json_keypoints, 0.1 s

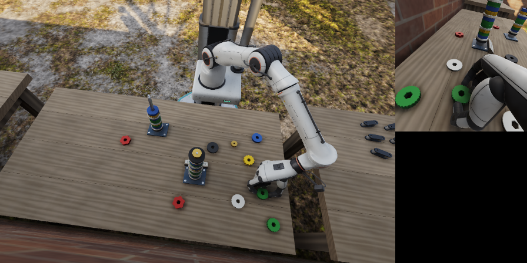R 723 276 5, 42 -4 -91, -10 -100 0, 28, tips 22 33 159, 23 101 161, 9 62 103, -14 58 92, -30 56 82. Base. Camera 922 -24 853, -49 -2 -87, -11 99 4
{"arm": {"points": [673.2, 280.9, 113.6, 725.5, 299.8, 4.7, 720.8, 252.5, 4.6], "thumb": [22.4, 32.5, 159.2], "index": [22.6, 100.9, 160.6], "middle": [9.0, 61.8, 102.9], "ring": [-13.9, 57.5, 91.6], "little": [-30.4, 55.9, 82.1]}, "base": [0.0, 0.0, 0.000]}

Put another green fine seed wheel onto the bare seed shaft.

{"arm": {"points": [673.2, 280.9, 113.3, 724.7, 291.8, 4.3, 721.6, 260.0, 4.4], "thumb": [23.4, 41.0, 155.4], "index": [24.4, 93.1, 157.2], "middle": [9.0, 61.8, 97.9], "ring": [-13.9, 57.5, 87.6], "little": [-29.4, 56.9, 78.1]}, "base": [0.0, 0.1, 0.000]}
